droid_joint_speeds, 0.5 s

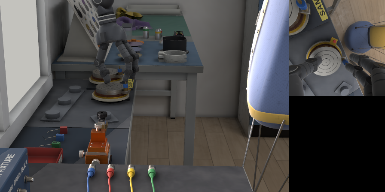R joints 115 40 -119 120 -66 25 6, 600 -162 84, -23 12 -97, -92 29 26, 66, tips 0 -51 178, 15 42 178, -15 34 180. Torso joints 529. Camera 200 1361 512, 19 -93 -30, -98 -20 1

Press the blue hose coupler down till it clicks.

[0.04, -0.03, 0.03, 0.10, 0.01, -0.10, 0.13, 0.68, 0.000, 0.028, -0.002, 0.000, -0.010, 0.000, 0.000, 0.022, 0.002, 0.000]
